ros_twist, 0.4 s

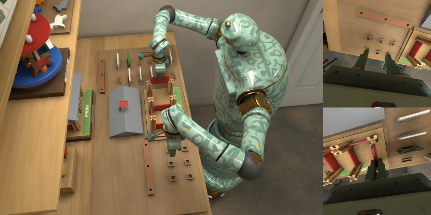R 446 -87 163, 1 1 -100, 0 -100 -1, 7. L 442 338 205, 1 0 -100, -1 -100 0, 46. Base. Camera 540 874 1193, -7 -60 -80, -99 11 0

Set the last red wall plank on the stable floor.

right_twist: {linear: {x: -0.001, y: -0.002, z: -0.112}, angular: {x: 0.00, y: 0.00, z: 0.00}}
right_gripper: {position: 0.000}
left_twist: {linear: {x: 0.000, y: 0.000, z: 0.000}, angular: {x: 0.00, y: 0.00, z: 0.00}}
left_gripper: {position: 0.046}
cmd_vel: {linear: {x: 0.000, y: 0.000}, angular: {z: 0.000}}
